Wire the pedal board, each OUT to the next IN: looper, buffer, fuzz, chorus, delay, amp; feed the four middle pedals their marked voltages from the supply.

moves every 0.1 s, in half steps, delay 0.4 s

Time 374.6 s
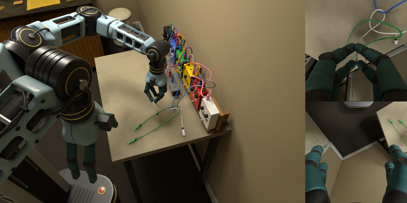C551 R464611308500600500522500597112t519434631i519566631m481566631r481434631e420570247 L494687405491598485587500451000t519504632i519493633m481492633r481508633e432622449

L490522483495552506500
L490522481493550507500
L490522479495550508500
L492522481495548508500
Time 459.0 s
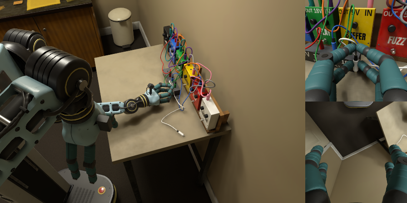C551 R464611308500600500522500597112t519434631i519566631m481566631r481434631e420570247 L512708434585510552553499415000t519507631i519493632m481488631r481510632e397674384

hold
Lr500497499
Lm500505499
L504500500t500496499i500504498m500507498r500495498
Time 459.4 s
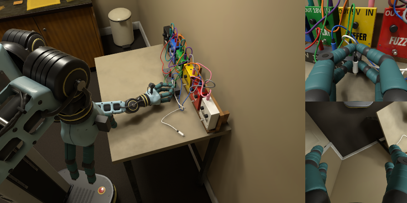C551 R464611308500600500522500597112t519434631i519566631m481566631r481434631e420570247 L513708434584510552553500415000t519507631i519493632m481487632r481510632e399674384

L494498495t500492497i500511495m500514495r500488495
L485494490500504498500t500487494i500519490m500521490r500481490
L481482492502516496500t500486493i500521488m500524488r500478489
L480464498503530494500t500486493i500522488m500524488r500477488
L481450504505540492500t500486492i500523486m500524487r500476487
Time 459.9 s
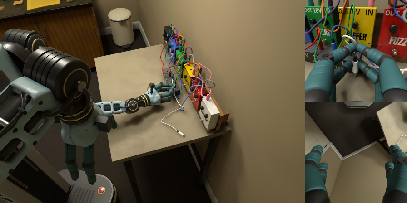C551 R464611308500600500522500597112t519434631i519566631m481566631r481434631e420570247 L513708434584510553553500415000t519507631i519493631m481487632r481510631e399674384

L487442507503546490500
L493428509503548488500
L501414512503546488500i500523487
L512396517504532486500
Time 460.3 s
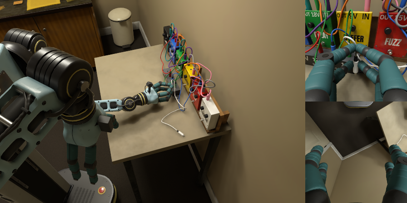C551 R464611308500600500522500597112t519434631i519566631m481566631r481434631e420570247 L511703434590508542542500409000t519506631i519493631m481489631r481510631e391674391

L528384523504514484500
L551386534506498485500
L574398540506486485500
L592428544504484486500
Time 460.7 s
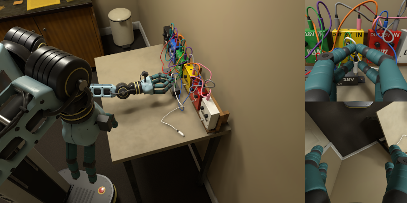C551 R464611308500600500522500597112t519434631i519566631m481566631r481434631e420570247 L511691436598501520520499402000t519506630i519494631m481489631r481510631e384669414

L602460544503488488500
L593486537503492492500
L575500529
L546504517
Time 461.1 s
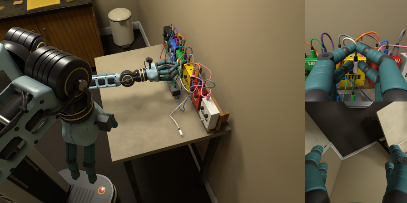C551 R464611308500600500522500597112t519434631i519566631m481566631r481434631e420570247 L521675442597493523523500403000t519506630i519494631m481489631r481510631e393671413

L523502509500498498500
hold
hold
hold
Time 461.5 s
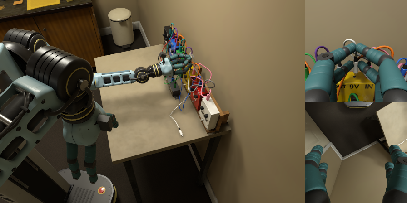C551 R464611308500600500522500597112t519434631i519566631m481566631r481434631e420570247 L534674447596489526527500404000t519506630i519494631m481489631r481510631e407669417

hold
hold
hold
L498508500498500504500t500483491i500526484m500528484r500473484
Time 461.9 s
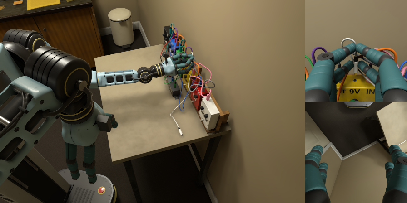C551 R464611308500600500522500597112t519434631i519566631m481566631r481434631e420570247 L535674447596489527527500404000t519506630i519494631m481489631r481510631e408668417

L498518502497500506500t500478486i500533476m500535477r500465476
L500522502t500477485i500534474m500536475r500464475
L500524502
L500522502t500478486
L498524502
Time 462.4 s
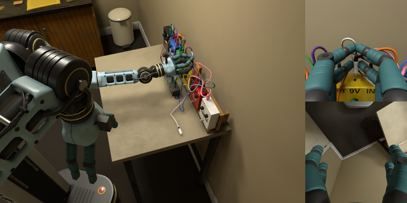C551 R464611308500600500522500597112t519434631i519566631m481566631r481434631e420570247 L535675447596490527527500404000t519505630i519494631m481489631r481510631e408669417

L498524502
L498528500
hold
hold
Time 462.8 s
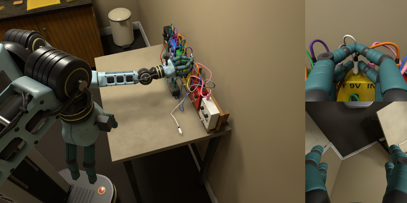C551 R464611308500600500522500597112t519434631i519566631m481566631r481434631e420570247 L535678448596491527527500404000t519505630i519495631m481490631r481510631e409668418

hold
L502522502
hold
hold
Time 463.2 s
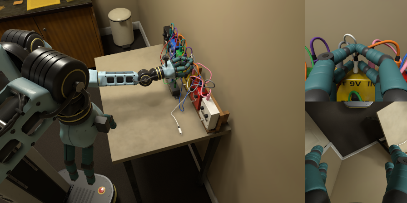C551 R464611307500600500522500597112t519434631i519566631m481566631r481434631e420570247 L535679447596490527527500404000t519505630i519495630m481490631r481510631e410667419

L500524502t500476485i500535473m500538473r500462472
L502526502t500475483i500537470m500539470r500461469
Lm500540470r500460469
hold
